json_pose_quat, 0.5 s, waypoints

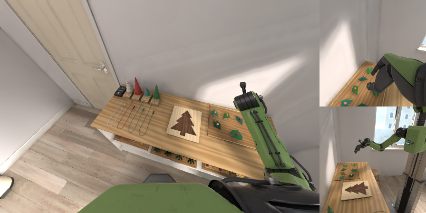R 481 -487 356, 51 -17 -84, -21 -98 6, 14, tips 15 26 124, 15 67 125, 6 43 74, -10 40 67. Base. Head -1 53. Camera 124 -2 830, 61 -1 -80, -2 -100 0
{"arm": {"position": [0.481, -0.487, 0.356], "rotation": [0.060, 0.955, -0.093, 0.275], "gripper": 0.014, "thumb": [0.015, 0.026, 0.124], "index": [0.015, 0.067, 0.125], "middle": [0.006, 0.043, 0.074], "ring": [-0.010, 0.040, 0.067]}, "base": [0.000, 0.000, 0.000], "head": [-0.015, 0.920]}

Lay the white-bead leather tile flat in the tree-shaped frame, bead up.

{"arm": {"position": [0.482, -0.488, 0.234], "index": [0.015, 0.068, 0.125]}}
